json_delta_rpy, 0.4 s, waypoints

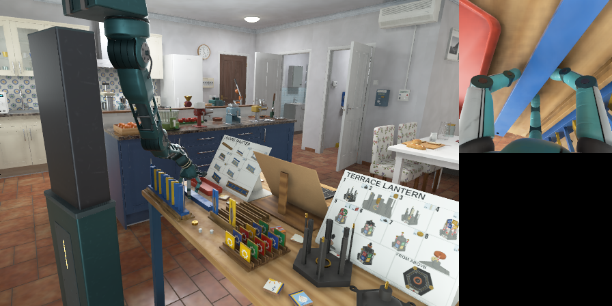R 483 187 20, 0 0 -100, -97 23 0, 56, tips 0 -38 153, 31 18 152, -31 18 153. Base. Camera -419 -825 589, 75 62 -25, 64 -77 2

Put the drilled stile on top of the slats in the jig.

{"arm": {"position": {"x": -0.1, "y": 0.0, "z": 0.1}, "rotation": {"roll": 0.0, "pitch": 0.0, "yaw": -0.1}, "grip": 0.30, "thumb": {"thumb_x": 0.0, "thumb_y": 5.3, "thumb_z": -1.0}, "index": {"index_x": -9.2, "index_y": -5.8, "index_z": -1.5}, "middle": {"middle_x": 6.6, "middle_y": -3.8, "middle_z": -2.1}}, "base": {"forward": 0.1, "left": 0.0, "turn_left": 0.0}}
